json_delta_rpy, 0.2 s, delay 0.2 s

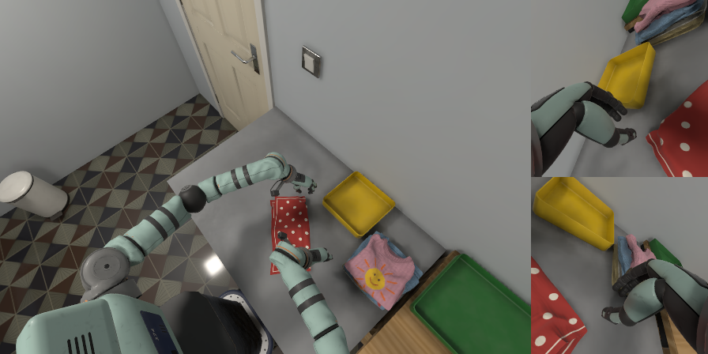R 552 -50 98, 2 -2 -100, 88 -48 2, 28, tips 12 19 104, 18 60 105, 3 60 105. L 688 159 99, 4 -4 -100, -76 65 -6, 23, tips 12 -22 105, 18 -57 105, 3 -57 105. Base. Camera 394 -127 983, 22 43 -88, 78 -61 -11

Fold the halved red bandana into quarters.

{"right": {"position": {"x": 2.5, "y": 0.5, "z": 0.5}, "rotation": {"roll": 0.6, "pitch": -0.1, "yaw": 3.8}, "grip": 0.41, "thumb": {"thumb_x": -0.1, "thumb_y": -2.7, "thumb_z": 0.0}, "index": {"index_x": 0.0, "index_y": 1.4, "index_z": 0.0}, "middle": {"middle_x": 0.0, "middle_y": 1.4, "middle_z": 0.0}}, "left": {"position": {"x": -9.1, "y": 4.2, "z": -0.2}, "rotation": {"roll": -0.4, "pitch": -0.1, "yaw": 3.0}, "grip": 0.34, "thumb": {"thumb_x": 0.0, "thumb_y": 2.3, "thumb_z": 0.0}, "index": {"index_x": 0.0, "index_y": -1.4, "index_z": 0.0}, "middle": {"middle_x": 0.0, "middle_y": -2.1, "middle_z": 0.0}}}
